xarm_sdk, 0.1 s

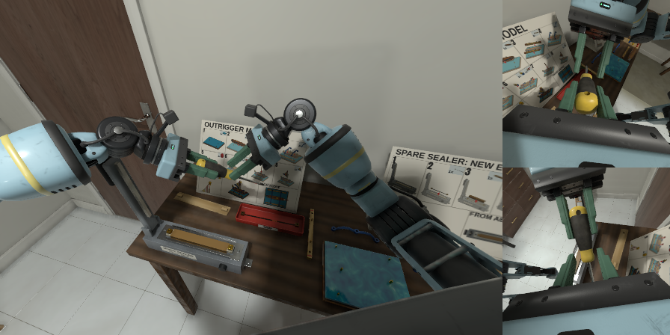R 501 -41 297, 0 76 -65, 100 0 0, 40. L 502 14 305, 0 -84 -54, -100 0 0, 33. Base. Head -10 41. Camera 108 -15 642, 74 -14 -66, -18 -98 0
right.set_servo_cartesian([501.3, -41.1, 297.4, 179.7, -49.7, 90.3])
right.set_gripper_position(306)
left.set_servo_cartesian([502.2, 13.7, 304.8, 180.0, -57.4, -90.0])
left.set_gripper_position(252)
base.move(0.0, 0.0, 0.0)
head.move(-10.4, 41.0)

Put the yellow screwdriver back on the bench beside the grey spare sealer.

right.set_servo_cartesian([501.5, -29.0, 287.4, 179.7, -49.7, 90.4])
left.set_servo_cartesian([502.1, 13.5, 305.1, 180.0, -57.5, -90.0])
left.set_gripper_position(0)
base.move(-0.1, 0.1, 0.0)
head.move(-10.5, 40.9)
